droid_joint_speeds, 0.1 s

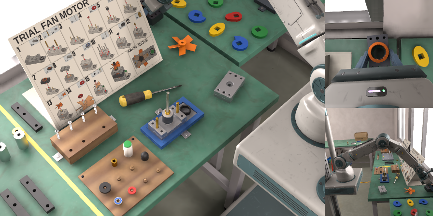R joints 13 60 12 79 -13 10 -2, 787 -54 41, 54 4 -84, 7 -100 -1, 58. Torso joints 556. Base. Camera -168 802 1117, 45 -43 -78, -69 -72 0

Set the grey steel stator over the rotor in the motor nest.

[0.09, -0.63, 0.02, 0.78, 0.04, -0.14, 0.03, 0.56, 0.000, 0.000, 0.000, 0.00]
